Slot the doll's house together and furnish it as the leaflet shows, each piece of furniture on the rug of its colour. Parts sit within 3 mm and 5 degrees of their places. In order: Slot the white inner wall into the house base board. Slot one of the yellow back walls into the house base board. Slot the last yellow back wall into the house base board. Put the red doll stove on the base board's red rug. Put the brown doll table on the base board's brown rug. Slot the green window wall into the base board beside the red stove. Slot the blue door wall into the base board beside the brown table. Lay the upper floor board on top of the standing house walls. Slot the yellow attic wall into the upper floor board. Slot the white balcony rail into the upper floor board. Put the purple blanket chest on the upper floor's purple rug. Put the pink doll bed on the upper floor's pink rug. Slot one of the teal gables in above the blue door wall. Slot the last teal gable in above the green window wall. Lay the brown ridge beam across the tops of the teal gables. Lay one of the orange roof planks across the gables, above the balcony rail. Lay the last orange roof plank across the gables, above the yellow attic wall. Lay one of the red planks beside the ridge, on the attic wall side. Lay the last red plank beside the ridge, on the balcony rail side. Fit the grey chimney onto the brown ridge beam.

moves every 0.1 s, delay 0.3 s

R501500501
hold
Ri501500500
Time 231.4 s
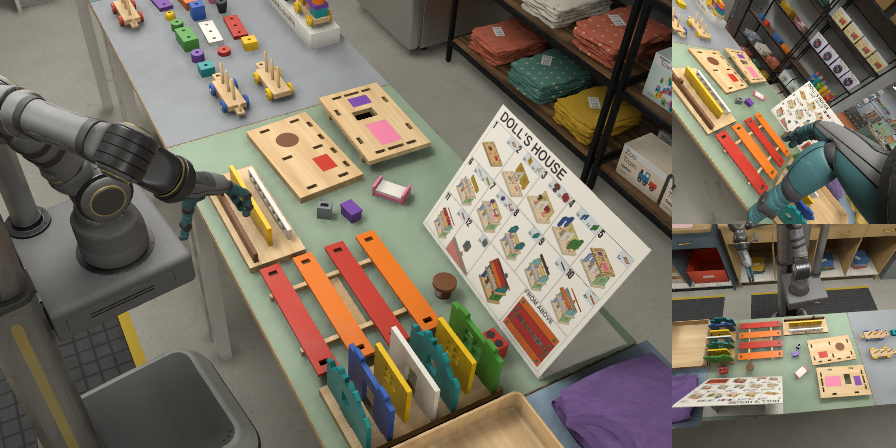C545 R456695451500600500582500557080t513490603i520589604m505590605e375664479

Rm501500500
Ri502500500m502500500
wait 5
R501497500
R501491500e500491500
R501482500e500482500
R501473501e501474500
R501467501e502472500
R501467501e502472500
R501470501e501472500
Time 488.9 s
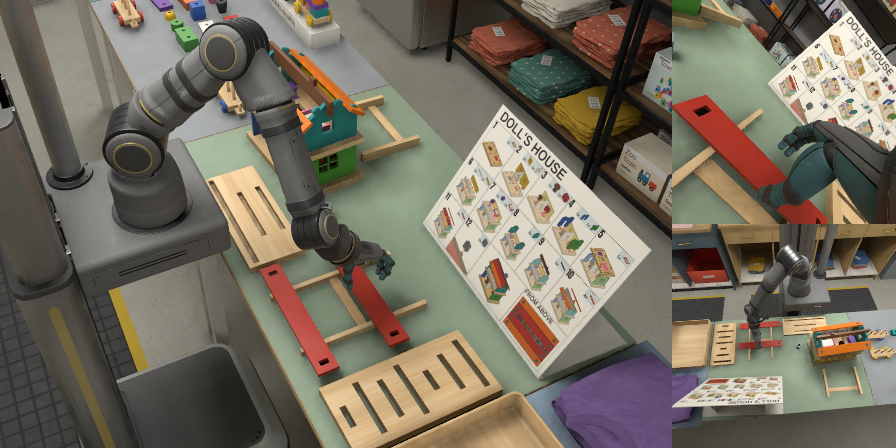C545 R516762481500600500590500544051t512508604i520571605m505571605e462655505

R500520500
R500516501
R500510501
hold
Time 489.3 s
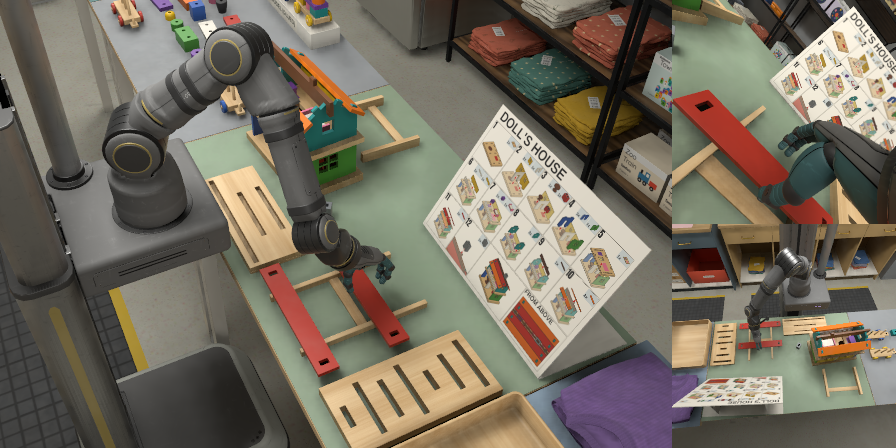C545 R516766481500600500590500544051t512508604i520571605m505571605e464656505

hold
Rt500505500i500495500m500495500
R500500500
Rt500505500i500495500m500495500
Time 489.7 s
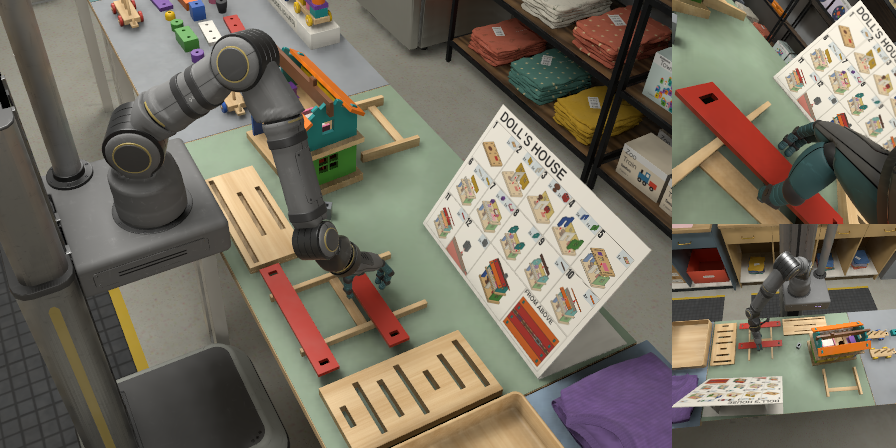C545 R515769481500600500590500545051t512508604i520571605m505571605e466659504

Rt500504500i500495500m500495500
Rt500504500i500495500m500495500
Rt500504500i500495500m500495500
Rt500502500i500499500m500499500
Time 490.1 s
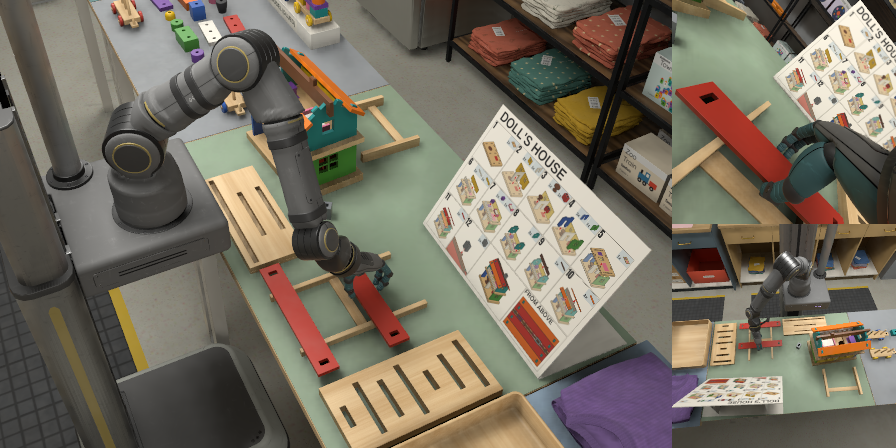C545 R515769481500600500590500545040t512512605i520566605m505566605e466659504

Rt501506499i500498500m500498499
Rt501511498i499497499m500496498
Rt501512498i499496499
Rt501512498i499494499m500494498
Ri500493499
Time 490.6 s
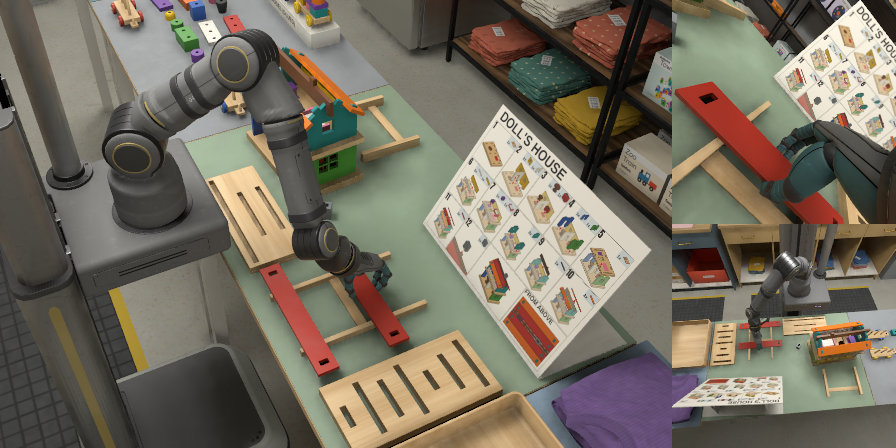C545 R515769481500600500590500545037t513514604i520564606m505564605e466659504

hold
hold
hold
hold
R500500501
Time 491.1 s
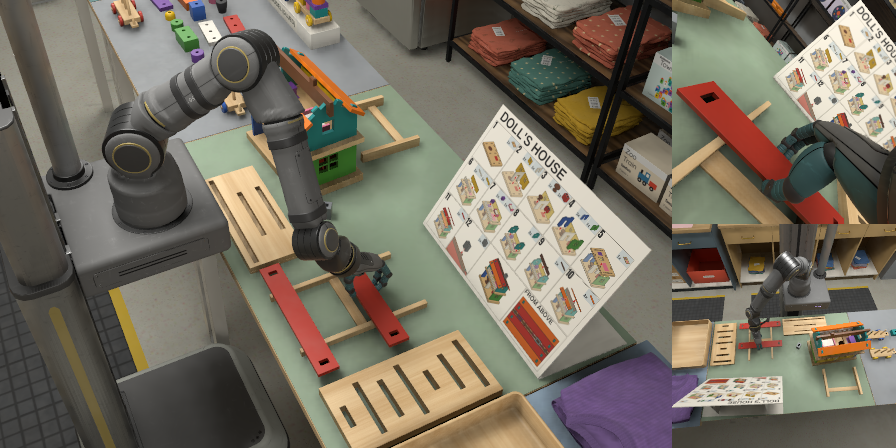C545 R515769481500600500590500545036t513514604i520563605m506563605e466659504

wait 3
R500489500
R500477500
R500458501
R499443503
R499428508499500501500
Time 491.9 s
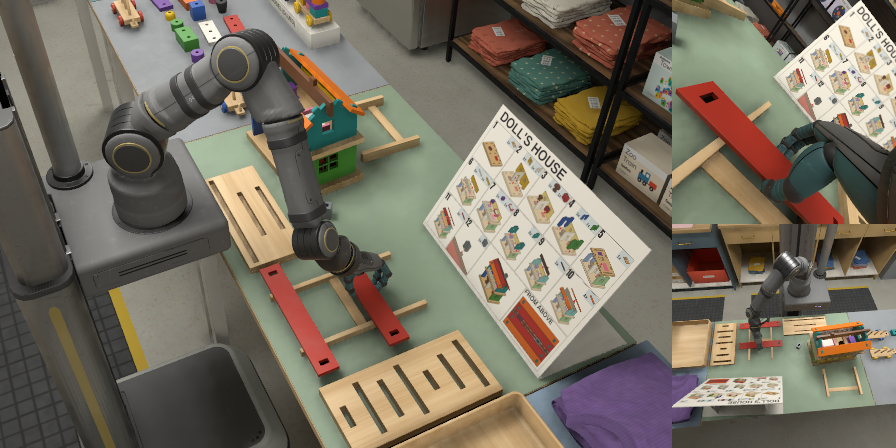C545 R515768482500600500590500545036t513514604i520563605m506563605e465657504

R497421513499500502500
R496418521498500503500
R494419529498499505500
R492423539497499506500
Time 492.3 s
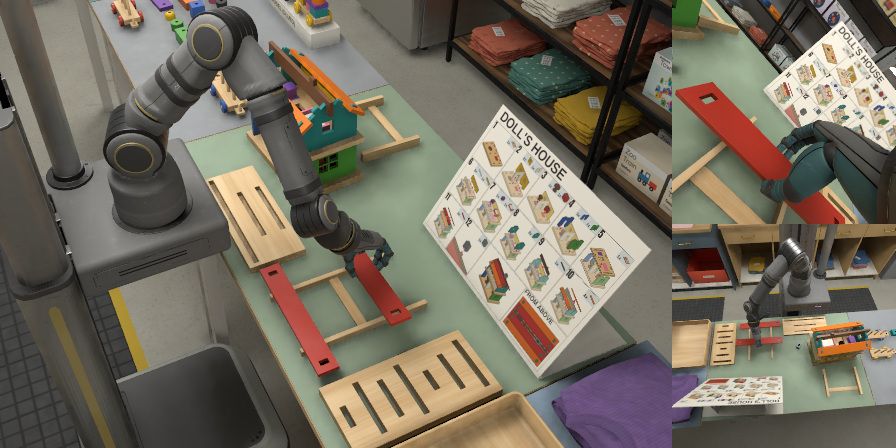C545 R515750483500600500589500545036t513514604i520563605m506563605e451645507

R490429549497499507500
R488439558496499508500
R487448566495499509500
R486458573494499510500
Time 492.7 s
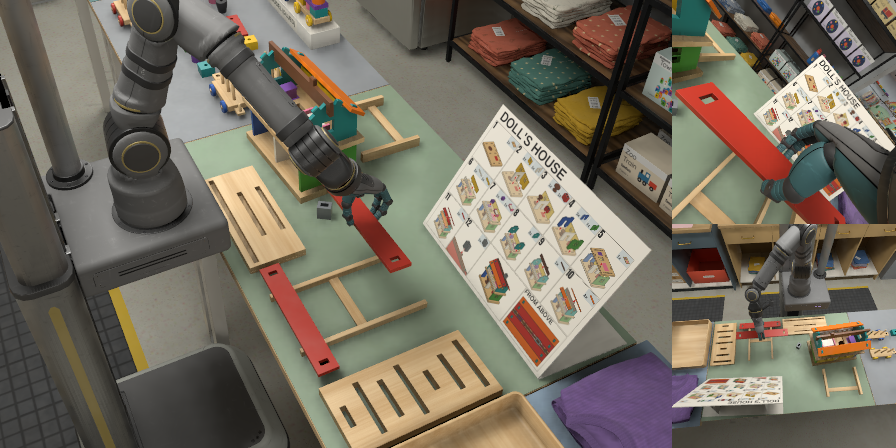C545 R513727491496600497589505546036t513514604i520563605m506563605e434638508

R485468578493500511500
R484478582493500512500
R483485584493499512500
R483491586494499512500
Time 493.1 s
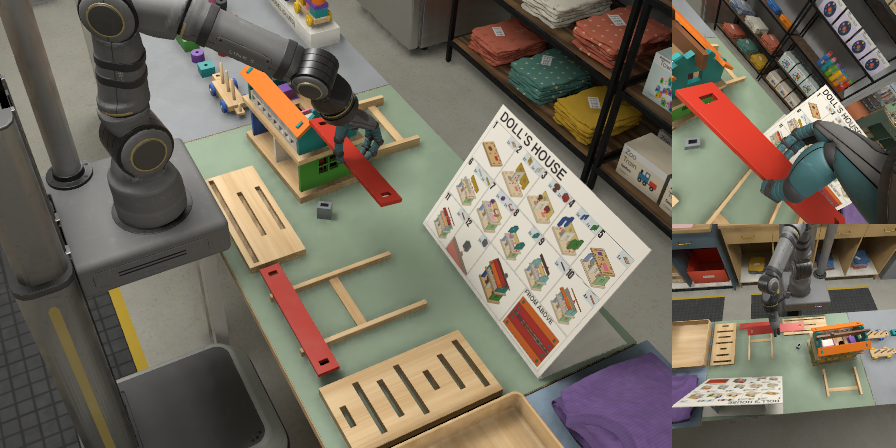C545 R509709511486599492587516547036t513514604i520563605m506563605e419635503

R482495586494499512500
R482498587494499513500
R482501587494499513500
R482506586494498512500
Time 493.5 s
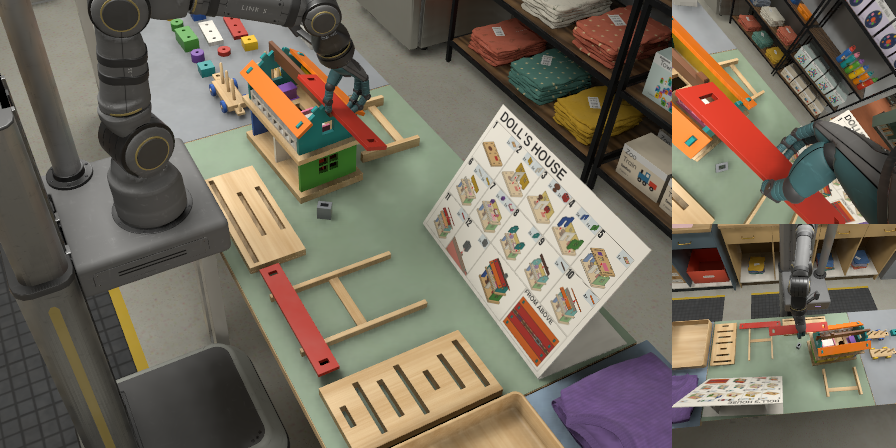C545 R503703538474595484584531546036t513514604i520563605m506563605e422635508

R482512584494498512500e527522554
R483523577495498511500
R486532566495499509500
R490536546497499506500
